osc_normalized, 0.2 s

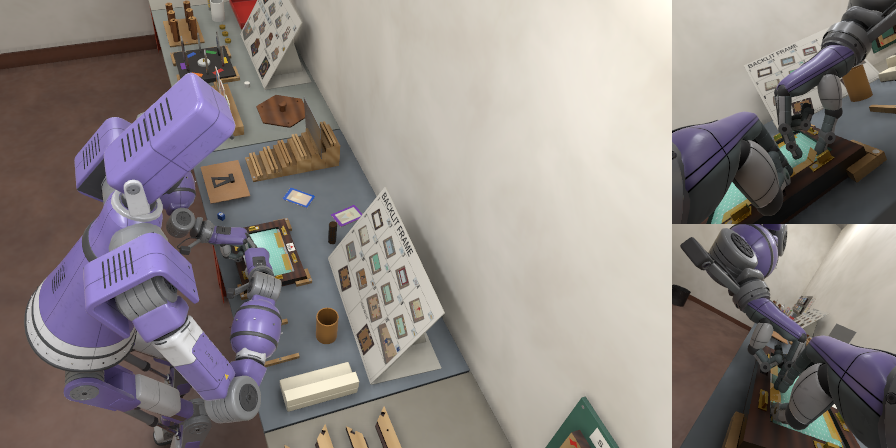R 318 99 39, 0 41 -91, 17 90 40, 7, tips 15 29 124, 16 61 125, 7 42 71, -10 40 64. L 319 140 27, 39 -27 -88, -89 16 -43, 0, tips 21 -44 80, 17 -48 125, 6 -43 74, -10 -41 66. Base. Camera 146 -971 1388, 25 63 -73, 95 -32 4

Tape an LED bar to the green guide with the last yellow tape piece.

[0.003, -0.017, 0.012, 0.000, 0.000, 0.000, 0.91, -0.002, 0.018, 0.002, 0.000, 0.000, 0.000, 0.000, -0.003, 0.007, 0.003, 0.001, 0.007, 0.000, 0.000, 0.000, 0.000, 0.000, 0.000, 1.00, 0.000, 0.000, 0.000, 0.000, 0.000, 0.000, 0.000, 0.000, 0.000, 0.000, 0.000, 0.000, 0.000, 0.000, 0.000]
